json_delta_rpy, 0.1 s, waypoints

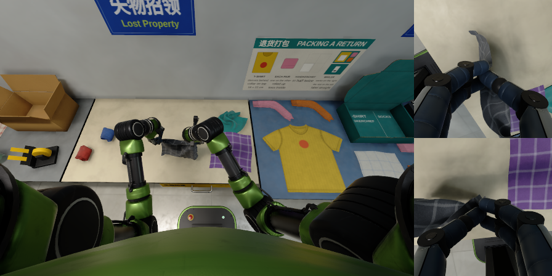R 458 57 1043, 28 -2 -96, -5 -100 0, 0, tips 0 -6 145, 12 4 147, -12 2 145. L 468 234 1044, 9 -1 -100, 87 -48 8, 0, tips 0 5 144, 12 -2 146, -12 -3 147. Base. Head 0 62. Camera 97 1 1754, 47 0 -88, 0 -100 0

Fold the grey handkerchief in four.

{"right": {"position": {"x": 14.5, "y": -3.9, "z": -16.9}, "rotation": {"roll": 0.0, "pitch": -1.5, "yaw": 0.0}, "thumb": {"thumb_x": 0.0, "thumb_y": 29.2, "thumb_z": -19.5}, "index": {"index_x": 0.0, "index_y": -23.4, "index_z": -13.6}, "middle": {"middle_x": 0.0, "middle_y": -21.0, "middle_z": -12.5}}, "left": {"position": {"x": 14.0, "y": 0.7, "z": -16.7}, "rotation": {"roll": 0.0, "pitch": -1.2, "yaw": -1.0}, "thumb": {"thumb_x": 0.0, "thumb_y": -27.9, "thumb_z": -19.0}, "index": {"index_x": 0.0, "index_y": 23.9, "index_z": -15.0}, "middle": {"middle_x": 0.0, "middle_y": 24.1, "middle_z": -14.3}}, "base": {"forward": -0.3, "left": -0.5, "turn_left": 0.0}, "head": {"pan": 0.2, "tilt": 0.0}}
